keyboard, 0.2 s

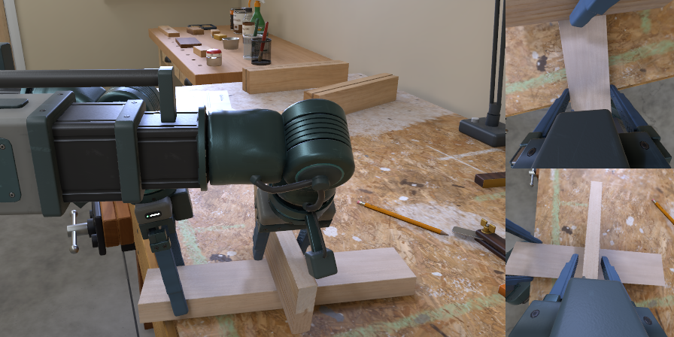R 36 357 571, -9 82 57, 99 0 16, 44. L -95 397 551, 17 98 3, 15 1 -99, 75. Camera 1304, 0 39 92, 100 0 0

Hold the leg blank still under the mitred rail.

R> a2 r10 w11 i4 j1 L> z5
